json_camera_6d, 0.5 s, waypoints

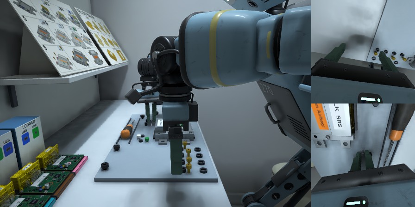R -18 62 892, 3 97 23, -98 8 -18, 13. L 43 109 468, 4 97 23, 6 -23 97, 101. Base. Camera 308, -4 -97 -23
{"right": {"position": [-0.018, 0.062, 0.892], "rotation": [0.196, 0.222, -0.955, -0.980, 0.076, -0.184], "gripper": 0.013}, "left": {"position": [0.043, 0.109, 0.468], "rotation": [-0.997, 0.022, 0.072, 0.065, -0.231, 0.971], "gripper": 0.101}, "base": [0.000, 0.000, 0.000]}

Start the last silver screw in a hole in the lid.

{"right": {"position": [-0.018, 0.047, 0.888], "rotation": [0.196, 0.222, -0.955, -0.980, 0.076, -0.184], "gripper": 0.000}, "left": {"position": [0.043, 0.109, 0.468], "rotation": [-0.997, 0.022, 0.071, 0.064, -0.231, 0.971], "gripper": 0.101}, "base": [0.000, 0.000, 0.000]}
